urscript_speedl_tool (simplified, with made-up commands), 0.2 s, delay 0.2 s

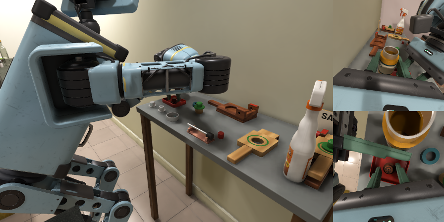R 22 337 876, 16 94 30, 88 0 -47, 40. L 81 274 905, 57 19 -80, -82 1 -58, 43. Base. Camera 366, -2 42 91, 100 4 0

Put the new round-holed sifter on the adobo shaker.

right: speedl(in_tool([-0.082, -0.102, -0.113, 0.10, -0.05, -0.26]), a=5)
right: rq_move(162)
left: speedl(in_tool([0.000, 0.000, 0.000, 0.00, 0.00, 0.00]), a=5)
left: rq_move(176)
set_base([0.000, 0.000, 0.00])
